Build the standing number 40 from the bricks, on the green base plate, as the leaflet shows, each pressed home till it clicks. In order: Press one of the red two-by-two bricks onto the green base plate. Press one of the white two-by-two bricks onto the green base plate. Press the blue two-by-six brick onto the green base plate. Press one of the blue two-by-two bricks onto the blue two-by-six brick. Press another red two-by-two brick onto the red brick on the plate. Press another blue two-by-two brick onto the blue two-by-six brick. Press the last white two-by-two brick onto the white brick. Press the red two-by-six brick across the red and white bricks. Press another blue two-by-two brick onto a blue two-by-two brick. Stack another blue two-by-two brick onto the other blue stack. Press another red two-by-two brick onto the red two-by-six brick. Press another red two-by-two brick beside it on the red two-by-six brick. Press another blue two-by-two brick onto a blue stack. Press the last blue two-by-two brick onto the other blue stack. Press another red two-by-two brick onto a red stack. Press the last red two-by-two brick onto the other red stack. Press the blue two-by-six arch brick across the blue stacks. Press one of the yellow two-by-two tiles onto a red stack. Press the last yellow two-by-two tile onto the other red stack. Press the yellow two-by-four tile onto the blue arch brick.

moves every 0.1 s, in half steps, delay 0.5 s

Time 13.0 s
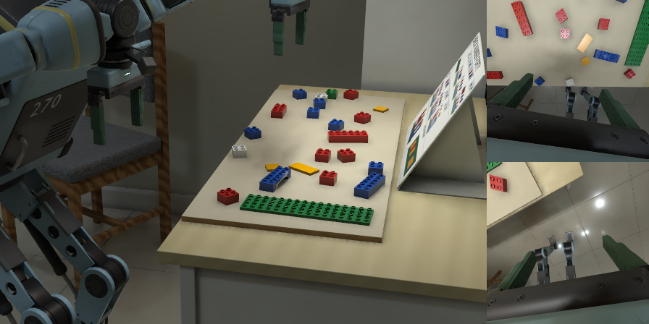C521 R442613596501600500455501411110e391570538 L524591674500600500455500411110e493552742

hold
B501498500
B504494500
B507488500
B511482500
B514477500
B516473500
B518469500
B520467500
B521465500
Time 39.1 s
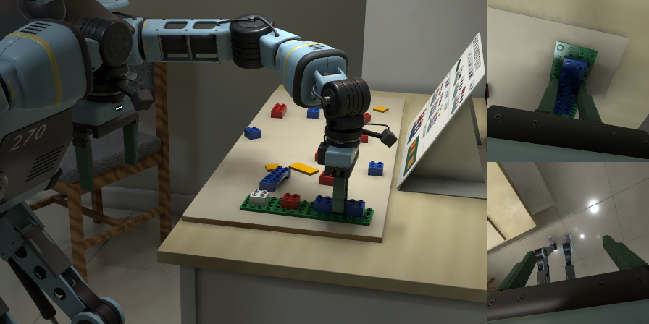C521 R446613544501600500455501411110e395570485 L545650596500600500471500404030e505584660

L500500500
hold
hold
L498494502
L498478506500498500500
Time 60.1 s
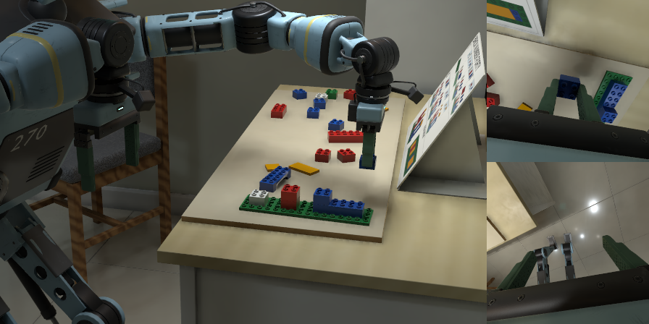C521 R446613543501600500455501411110e395570486 L560637616499600500473500404030e506578670

L492526472
L497524490
L500516498
hold
hold
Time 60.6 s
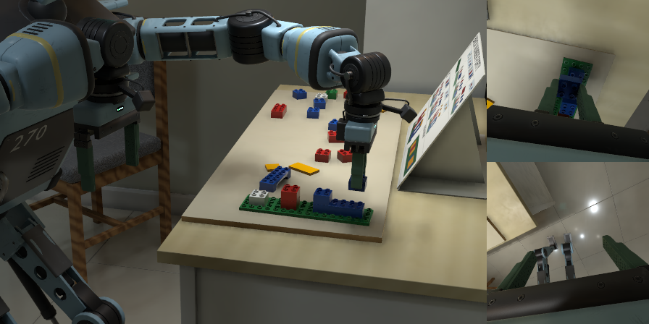C521 R446613543501600500455501411110e395570485 L552640595499600501471500404030e503581654

hold
L502504502
L502508502
L502508500500502500500
L500508500
L496506500
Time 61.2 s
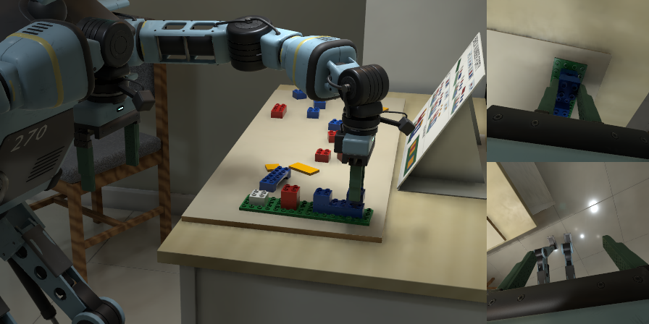C521 R446613543501600500455501411110e395570485 L552643593499600500471500404030e503583652

L496506502
L498510502
L500516500
L500520500
L500522500
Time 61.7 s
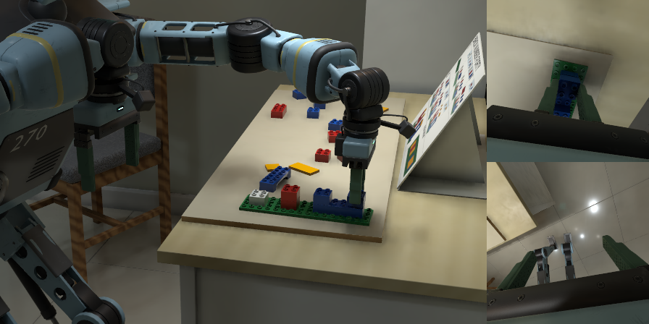C521 R446613543501600500455501411110e395570485 L552645593499600500470500405030e503584653

hold
hold
L500508502
L500500500500500500516
L500498500
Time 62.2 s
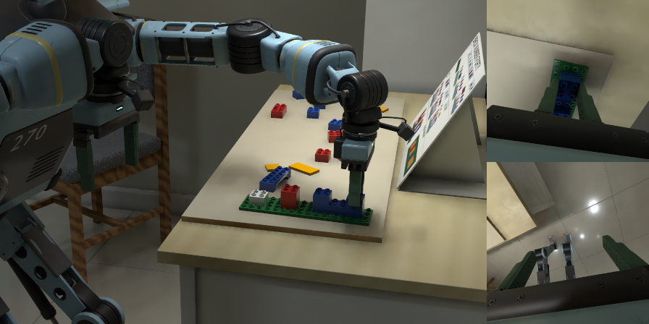C521 R446613544501600500455501411110e395570485 L552646593500600500470500404030e503584653

hold
hold
L500496500
L498476502
L492452503
L477430510
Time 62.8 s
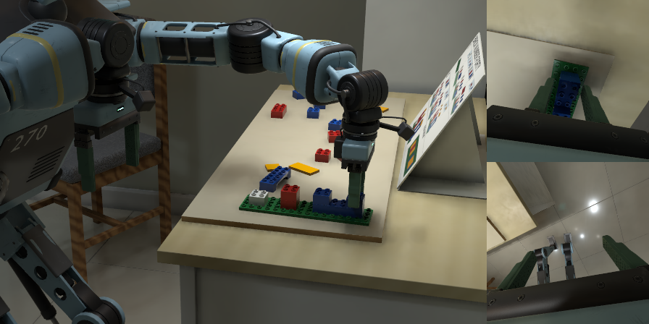C521 R446613543501600500455501411110e395570485 L552646593500600500470500404046e504584653

L457420521
L438426532e503440572
L422438539e500448582
L413450544e496462586
L407460544e493470579
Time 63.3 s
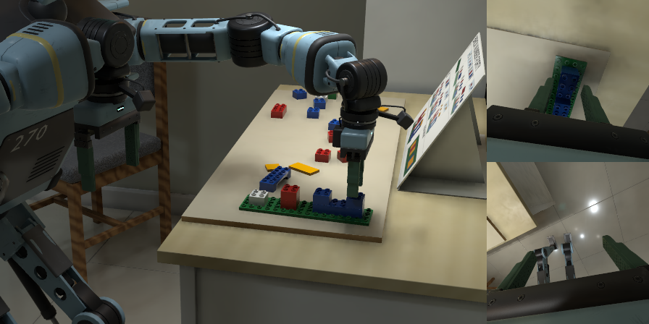C521 R446613543501600500455501411110e395570485 L550637594500600500470500405046e504579657

L403470547e491478573
L403476547e489484569
L401482547e486486565
L401486547e484486561
L407490544e485490549
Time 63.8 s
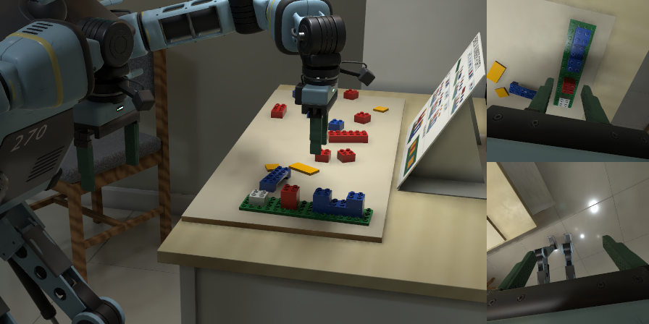C521 R446613543501600501455501411110e395569485 L529621605501600500470500405046e504566678

L418494540e487494543
L432498533e488494533
L447500524
L471500514500500502500
L490500505
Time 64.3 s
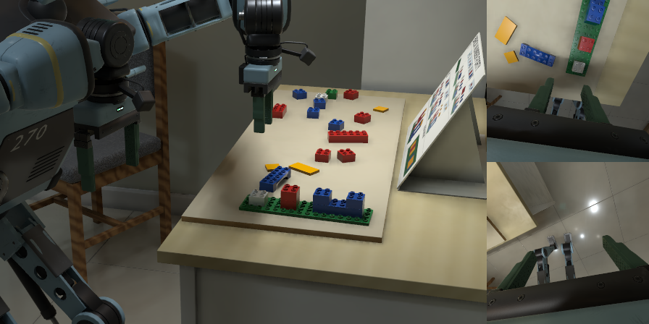C521 R446613543501600501455501411110e395570485 L503616618501600500470500405046e500562695

hold
hold
B500502500
B502506501
B505511502
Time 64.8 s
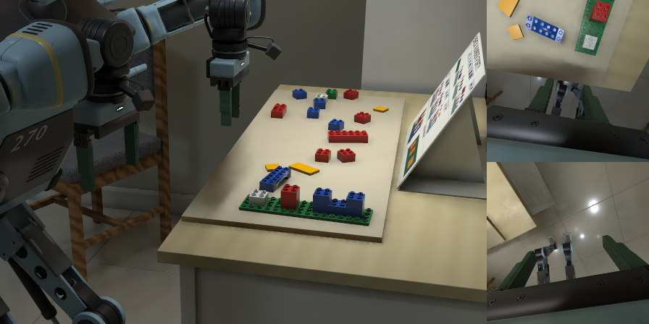C521 R446613543501600500455501411110e395570485 L492615623500600500470500405046e498561700

B507517503
B509523504
B510528505
B512531505
B513533506
